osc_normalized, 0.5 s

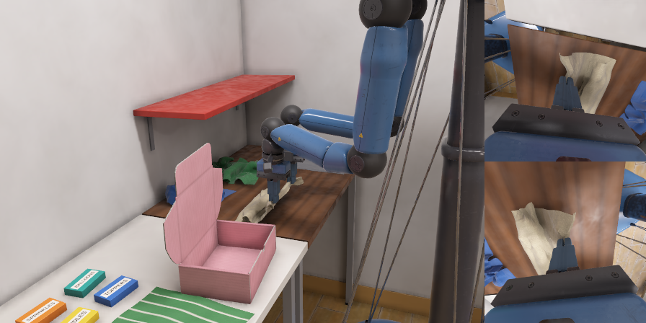R 413 -79 88, 2 0 -100, -100 -1 -2, 2. L 410 93 86, 2 0 -100, 100 0 2, 2. Base. Camera -91 1332 642, 42 -86 -31, -90 -42 -5

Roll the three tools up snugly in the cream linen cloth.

[0.221, -0.018, 0.145, -0.012, -0.014, 0.000, 0.89, 0.213, -0.015, 0.139, 0.013, -0.014, -0.001, 1.00, 0.000, 0.000, 0.000]
